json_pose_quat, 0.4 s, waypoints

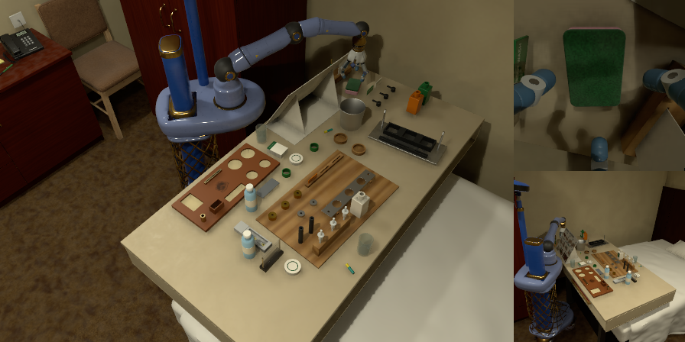R 691 114 949, -1 1 -100, -54 84 2, 87, tips 0 -52 147, 45 26 147, -45 26 146. Base. Camera 72 -1705 2332, 4 67 -74, 99 -11 -5
{"arm": {"position": [0.691, 0.114, 0.949], "rotation": [0.002, 0.281, -0.960, -0.008], "gripper": 0.087, "thumb": [0.000, -0.052, 0.147], "index": [0.045, 0.026, 0.147], "middle": [-0.045, 0.026, 0.146]}, "base": [0.000, 0.000, 0.000]}

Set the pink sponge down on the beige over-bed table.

{"arm": {"position": [0.694, 0.110, 0.893], "rotation": [-0.001, 0.284, -0.959, -0.005], "gripper": 0.088}}
